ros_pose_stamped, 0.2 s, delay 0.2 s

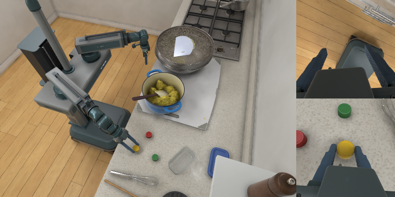R 614 -369 943, 69 -11 -72, -16 -99 0, 38. L 403 377 876, 0 0 -100, 51 -86 0, 80. Camera 860 -708 2044, -22 52 -83, 94 33 -4
right_pose: {position: {x: 0.6141, y: -0.3695, z: 0.9433}, orientation: {x: 0.923, y: -0.075, z: 0.376, w: 0.030}}
right_gripper: {position: 0.0384}
left_pose: {position: {x: 0.4030, y: 0.3775, z: 0.8756}, orientation: {x: 0.965, y: 0.263, z: 0.000, w: 0.001}}
left_gripper: {position: 0.0800}

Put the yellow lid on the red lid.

right_pose: {position: {x: 0.6138, y: -0.3699, z: 0.9498}, orientation: {x: 0.923, y: -0.076, z: 0.376, w: 0.030}}
right_gripper: {position: 0.0350}
left_pose: {position: {x: 0.4028, y: 0.3769, z: 0.8813}, orientation: {x: 0.965, y: 0.263, z: 0.000, w: 0.001}}
